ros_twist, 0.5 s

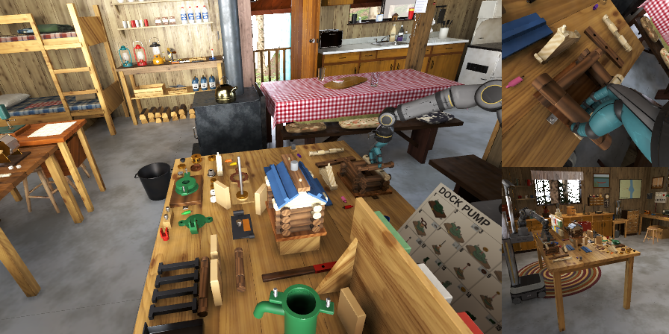R 324 -411 934, -1 50 -86, 1 -86 -50, 22, tips 13 20 105, 18 55 106, 4 56 105. Base. Camera 935 559 1545, -6 -87 -49, -99 11 -6

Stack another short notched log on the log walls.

twist: {linear: {x: -0.001, y: 0.001, z: 0.002}, angular: {x: 0.00, y: 0.00, z: 0.00}}
gripper: {position: 0.008}
thumb: {thumb_x: 0.000, thumb_y: 0.000, thumb_z: 0.000}
index: {index_x: 0.000, index_y: 0.000, index_z: 0.000}
middle: {middle_x: 0.000, middle_y: 0.000, middle_z: 0.000}
cmd_vel: {linear: {x: 0.000, y: 0.000}, angular: {z: 0.000}}
